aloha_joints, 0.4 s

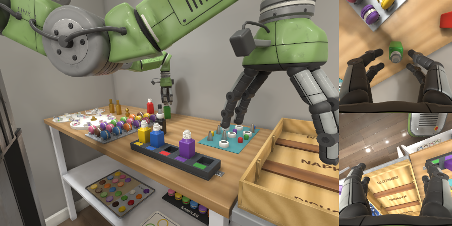R joints 42 -34 86 67 105 165 -27, 340 -427 1071, 0 0 -100, 0 100 0, 126, tips 18 -74 147, 18 74 147, -18 74 147, -18 -74 147. L joints 18 29 28 39 140 119 12, 608 365 968, 0 0 -100, 33 94 0, 53, tips 18 35 147, 18 -35 147, -18 -35 147, -18 35 147. Torso joints 840. Base. Camera 83 -563 1170, 49 84 -25, 86 -51 -4
[0.310, 0.514, 0.493, 0.685, 2.437, 2.085, 0.211, 0.42, 0.018, 0.035, 0.147, 0.018, -0.035, 0.147, -0.018, -0.035, 0.147, -0.018, 0.035, 0.147, 0.729, -0.596, 1.497, 1.163, 1.829, 2.880, -0.471, 1.00, 0.018, -0.074, 0.147, 0.018, 0.074, 0.147, -0.018, 0.074, 0.147, -0.018, -0.074, 0.147, 0.840, 0.000, 0.000, 0.000]

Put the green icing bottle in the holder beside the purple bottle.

[0.310, 0.544, 0.396, 0.670, 2.503, 1.963, 0.290, 0.30, 0.018, 0.026, 0.147, 0.018, -0.027, 0.147, -0.018, -0.027, 0.147, -0.018, 0.027, 0.147, 0.729, -0.597, 1.497, 1.164, 1.829, 2.880, -0.471, 1.00, 0.018, -0.074, 0.147, 0.018, 0.074, 0.147, -0.018, 0.074, 0.147, -0.018, -0.074, 0.147, 0.840, 0.000, 0.000, 0.000]
